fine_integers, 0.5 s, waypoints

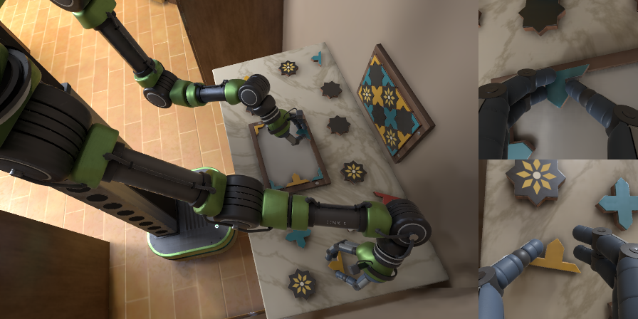R 557 -466 891, -55 11 -83, -10 97 20, 30, tips 0 -24 145, 12 23 147, -12 23 147. L 585 -44 895, 67 4 -74, -20 -95 -23, 13, tips 0 16 145, 12 -11 145, -12 -18 147. Camera 382 -495 1670, -2 46 -89, 98 -18 -12
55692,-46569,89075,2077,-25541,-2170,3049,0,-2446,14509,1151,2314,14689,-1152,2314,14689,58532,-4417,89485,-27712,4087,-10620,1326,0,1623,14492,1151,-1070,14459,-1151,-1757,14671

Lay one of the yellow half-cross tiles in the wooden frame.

55653,-46768,86675,2103,-25575,-1995,2976,0,-2379,14493,1151,2339,14696,-1151,2339,14696,58495,-4617,88085,-27760,4421,-10648,0,0,1038,14304,1152,-1092,14456,-1151,-882,14381
